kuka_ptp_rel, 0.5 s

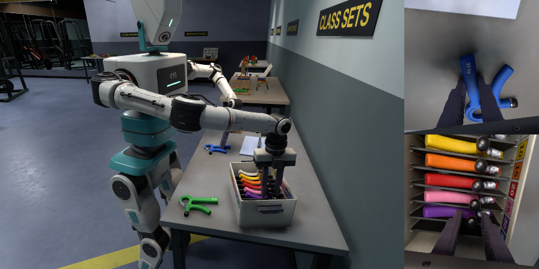R joints 85 11 -103 60 -88 76 114, 566 -75 93, 1 0 -100, 91 42 1, 34. L joints 45 81 -81 121 -102 71 -120, 238 345 18, -24 -9 -97, 35 -94 0, 21. Torso joints 387. Base. Camera 616 -768 606, -38 83 -40, 91 41 -1

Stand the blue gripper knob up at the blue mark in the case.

R: PTP_REL {A1 0.96, A2 0.38, A3 0.36, A4 0.83, A5 0.38, A6 0.86, A7 0.30}
L: PTP_REL {A1 0.98, A2 1.34, A3 1.09, A4 1.73, A5 1.34, A6 1.60, A7 0.15}
L: GRIP(0.0)
